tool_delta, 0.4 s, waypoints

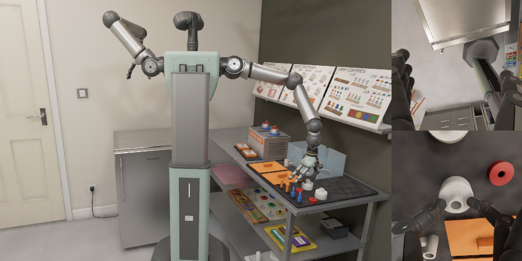R 634 672 1393, -1 100 1, -96 0 -28, 30, tips 0 -25 145, 23 101 131, 0 22 147, -23 102 130. L -402 164 1966, 0 100 0, 100 0 -5, 126, tips 0 76 145, 23 -74 147, 0 -74 147, -23 -74 147. Base. Camera 728, 0 27 96, 100 -1 0

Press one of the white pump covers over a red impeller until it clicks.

R500500500500500500475t500508500i500502498m500492500r500501499 L500500500 B500500500
